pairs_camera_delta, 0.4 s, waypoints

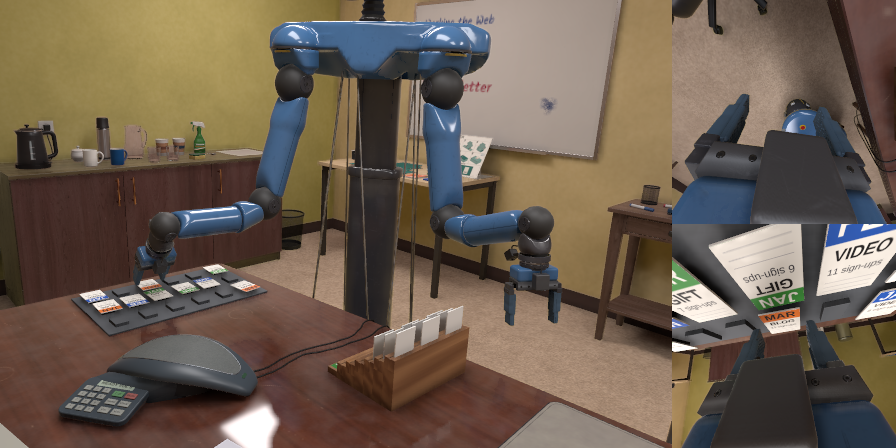R -531 150 1532, -41 64 65, -77 13 -62, 61. L 453 217 1248, 1 99 16, -99 3 -10, 94. Base. Camera 598, 3 -97 -25

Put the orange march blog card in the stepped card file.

R: position x=+0 y=+20 z=+6 grip=-12 | L: position x=+0 y=+0 z=+0 | base forward=+0 left=+0 turn_left=+0.0
